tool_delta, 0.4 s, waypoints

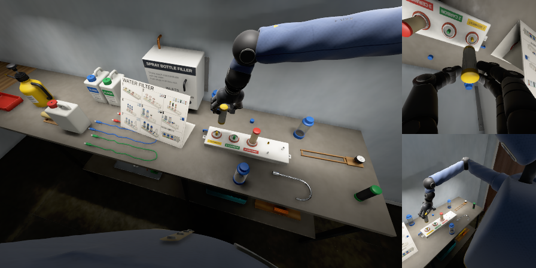R 108 583 591, -5 93 36, -100 -6 1, 29, tips 0 -26 176, 15 25 177, -15 25 178. Base. Camera 828, 0 80 61, 100 0 0

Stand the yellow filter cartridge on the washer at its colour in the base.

R522514558498499496485t500505499i500497499m500494499 B500500500
